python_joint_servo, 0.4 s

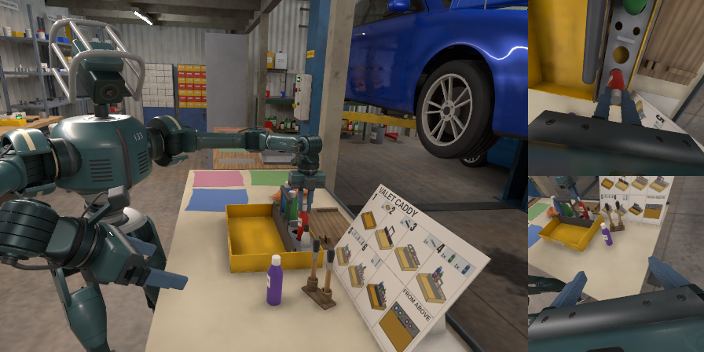R joints 87 41 -71 59 128 -78 -64, 612 -188 271, 14 81 -58, 99 -16 0, 110. L joints 88 55 -79 74 -93 99 -22, 533 392 168, 0 -1 -100, 66 75 -1, 18. Torso joints 408. Base. Camera 1032 -444 588, -60 74 -31, 77 64 4
right.servo_j([1.518, 0.714, -1.241, 1.023, 2.233, -1.356, -1.120])
right.gripper.move(0.110)
left.servo_j([1.541, 0.954, -1.381, 1.290, -1.626, 1.722, -0.392])
left.gripper.move(0.018)
torso.move(0.408)
base.move(0.000, 0.000, 0.000)

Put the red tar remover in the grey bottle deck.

right.servo_j([1.518, 0.715, -1.241, 1.024, 2.233, -1.355, -1.120])
left.servo_j([1.521, 0.960, -1.384, 1.301, -1.630, 1.701, -0.389])
left.gripper.move(0.011)
